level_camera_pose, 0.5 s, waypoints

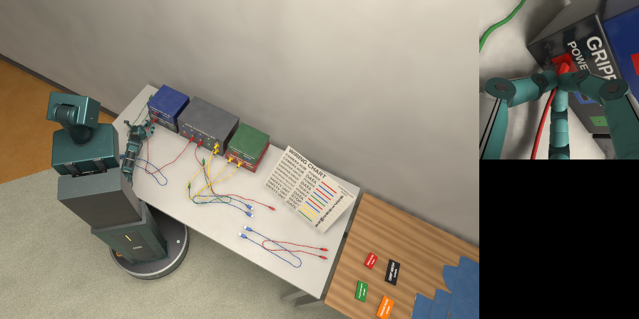R -413 1606 1068, 44 35 83, 85 -47 -25, 2, tips 0 -10 152, 6 4 150, -10 6 152. Base. Camera 2449, 7 88 47, 100 -8 0
R397901517544535583585453475002t500500500i500500500m500500500 B500500500

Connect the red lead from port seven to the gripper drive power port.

R398901520544534583585453474000t500508497i494496496m510494495
